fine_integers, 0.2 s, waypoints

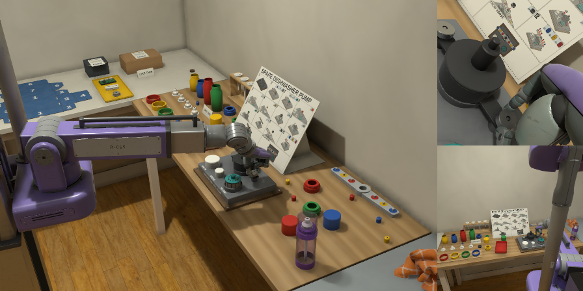R 690 -16 915, -2 1 -100, 85 52 -1, 3, tips 14 31 122, 17 65 123, 7 32 74, -8 29 68, -17 31 58. Base. Camera 207 -1366 1856, 22 84 -50, 96 -28 -5
68999,-1580,91453,-15314,-27217,72,262,1411,3087,12154,1650,6485,12271,673,3213,7392,-827,2857,6778,-1664,3050,5823,0,0,0

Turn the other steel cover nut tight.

69045,-1520,91486,-21016,-23246,85,0,1799,4855,11472,1738,4903,11864,673,3213,7092,-827,2857,6378,-1648,3124,5752,-13,24,8
